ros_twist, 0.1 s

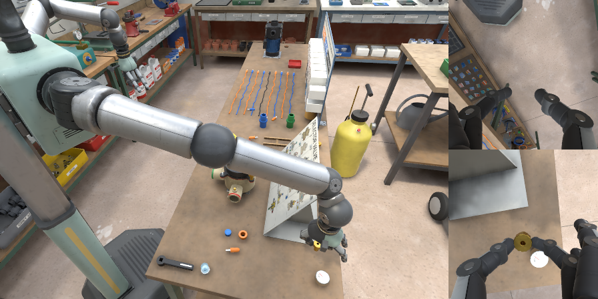R 407 -780 99, 16 7 -98, 41 -91 0, 21, tips 0 -21 144, 23 78 146, 0 18 146, -23 78 145. L 455 301 286, 0 1 -100, -1 100 1, 32, tips 0 26 145, 23 -103 129, 0 -24 147, -23 -100 131. Base. Camera -65 -874 857, 53 54 -65, 69 -72 -5

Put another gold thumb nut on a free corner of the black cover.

right_twist: {linear: {x: -0.067, y: 0.014, z: 0.016}, angular: {x: -0.04, y: -0.07, z: -0.35}}
right_gripper: {position: 0.007}
right_thumb: {thumb_x: 0.000, thumb_y: 0.000, thumb_z: 0.000}
right_index: {index_x: 0.000, index_y: 0.000, index_z: 0.000}
right_middle: {middle_x: 0.000, middle_y: 0.000, middle_z: 0.000}
right_ring: {ring_x: 0.000, ring_y: 0.000, ring_z: 0.000}
left_twist: {linear: {x: 0.000, y: 0.000, z: 0.000}, angular: {x: 0.00, y: 0.00, z: 0.00}}
left_gripper: {position: 0.032}
left_thumb: {thumb_x: 0.000, thumb_y: 0.000, thumb_z: 0.000}
left_index: {index_x: 0.000, index_y: 0.000, index_z: 0.000}
left_middle: {middle_x: 0.000, middle_y: 0.000, middle_z: 0.000}
left_ring: {ring_x: 0.000, ring_y: 0.000, ring_z: 0.000}
cmd_vel: {linear: {x: 0.000, y: 0.000}, angular: {z: 0.00}}
